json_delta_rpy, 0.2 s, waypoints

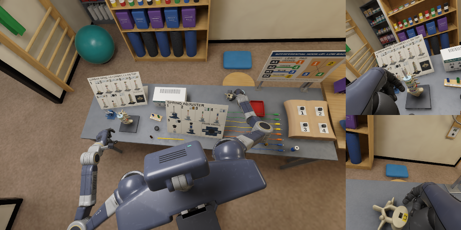R 554 -553 24, 29 24 -93, 64 -77 0, 40, tips 15 9 125, 15 85 126, 7 43 74, -10 40 66, -22 39 59. L 423 330 345, 17 -26 -95, -98 0 -17, 30, tips 15 -16 124, 15 -78 125, 7 -43 74, -10 -40 66, -21 -39 59. Base. Camera -11 -41 1305, 42 -1 -91, -31 -94 -14

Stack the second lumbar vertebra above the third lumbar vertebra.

{"right": {"position": {"x": 0.2, "y": -0.1, "z": -1.5}, "rotation": {"roll": 0.0, "pitch": 0.1, "yaw": -0.1}, "thumb": {"thumb_x": 0.1, "thumb_y": -0.3, "thumb_z": 0.0}, "index": {"index_x": 0.0, "index_y": 0.2, "index_z": 0.0}, "middle": {"middle_x": 0.0, "middle_y": 0.0, "middle_z": 0.1}, "ring": {"ring_x": 0.0, "ring_y": 0.1, "ring_z": -0.4}, "little": {"little_x": 0.1, "little_y": 0.0, "little_z": 0.1}}, "left": {"position": {"x": 0.1, "y": 0.0, "z": 0.0}, "grip": 0.32, "thumb": {"thumb_x": 0.1, "thumb_y": 0.1, "thumb_z": 0.0}, "middle": {"middle_x": 0.0, "middle_y": 0.0, "middle_z": 0.1}, "ring": {"ring_x": 0.0, "ring_y": 0.1, "ring_z": 0.0}, "little": {"little_x": 0.2, "little_y": -0.1, "little_z": 0.0}}, "base": {"forward": 0.0, "left": -0.2, "turn_left": 0.0}}
